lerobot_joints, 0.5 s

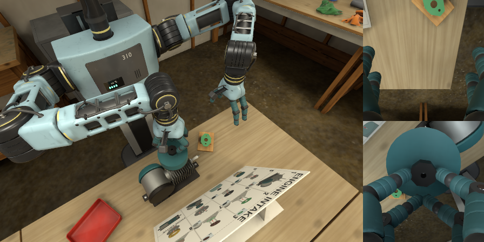R joints 105 14 -90 91 104 -93 -154, 431 17 231, 0 0 -100, -63 -78 0, 24, tips 18 -20 131, 19 20 131, -19 5 127, -19 -7 127. L joints 131 64 -122 118 107 -88 48, 410 264 215, -1 0 -100, -100 1 1, 112, tips 19 66 131, 19 -66 131, -19 -66 131, -19 66 131. Torso joints 653. Base. Camera 706 -87 723, -54 28 -79, 54 84 -7
{"right_j1.pos": 104.7, "right_j2.pos": 13.6, "right_j3.pos": -90.4, "right_j4.pos": 90.7, "right_j5.pos": 104.1, "right_j6.pos": -92.8, "right_j7.pos": -154.0, "right_grip.pos": 22, "right_thumb_x.pos": 18.4, "right_thumb_y.pos": -20.1, "right_thumb_z.pos": 130.6, "right_index_x.pos": 18.6, "right_index_y.pos": 20.4, "right_index_z.pos": 131.3, "right_middle_x.pos": -18.6, "right_middle_y.pos": 5.1, "right_middle_z.pos": 126.7, "right_ring_x.pos": -18.6, "right_ring_y.pos": -7.4, "right_ring_z.pos": 127.0, "left_j1.pos": 131.0, "left_j2.pos": 64.3, "left_j3.pos": -122.1, "left_j4.pos": 118.1, "left_j5.pos": 107.4, "left_j6.pos": -87.7, "left_j7.pos": 48.1, "left_grip.pos": 100, "left_thumb_x.pos": 18.6, "left_thumb_y.pos": 66.1, "left_thumb_z.pos": 131.0, "left_index_x.pos": 18.6, "left_index_y.pos": -66.1, "left_index_z.pos": 131.0, "left_middle_x.pos": -18.6, "left_middle_y.pos": -66.1, "left_middle_z.pos": 131.0, "left_ring_x.pos": -18.6, "left_ring_y.pos": 66.1, "left_ring_z.pos": 131.0, "t1.pos": 652.8, "forward.pos": 0.0, "left.pos": 0.0, "turn_left.pos": 0.0}

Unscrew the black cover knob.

{"right_j1.pos": 104.7, "right_j2.pos": 13.6, "right_j3.pos": -90.3, "right_j4.pos": 90.7, "right_j5.pos": 104.2, "right_j6.pos": -93.0, "right_j7.pos": -155.1, "right_grip.pos": 29, "right_thumb_x.pos": 18.5, "right_thumb_y.pos": -24.6, "right_thumb_z.pos": 130.7, "right_index_x.pos": 18.6, "right_index_y.pos": 25.6, "right_index_z.pos": 130.8, "right_middle_x.pos": -18.6, "right_middle_y.pos": 9.7, "right_middle_z.pos": 126.8, "right_ring_x.pos": -18.6, "right_ring_y.pos": -12.2, "right_ring_z.pos": 127.1, "left_j1.pos": 131.1, "left_j2.pos": 64.3, "left_j3.pos": -122.0, "left_j4.pos": 118.1, "left_j5.pos": 107.4, "left_j6.pos": -87.7, "left_j7.pos": 48.1, "left_grip.pos": 100, "left_thumb_x.pos": 18.6, "left_thumb_y.pos": 66.1, "left_thumb_z.pos": 131.0, "left_index_x.pos": 18.6, "left_index_y.pos": -66.1, "left_index_z.pos": 131.0, "left_middle_x.pos": -18.6, "left_middle_y.pos": -66.1, "left_middle_z.pos": 131.0, "left_ring_x.pos": -18.6, "left_ring_y.pos": 66.1, "left_ring_z.pos": 131.0, "t1.pos": 652.6, "forward.pos": 0.0, "left.pos": 0.0, "turn_left.pos": 0.0}
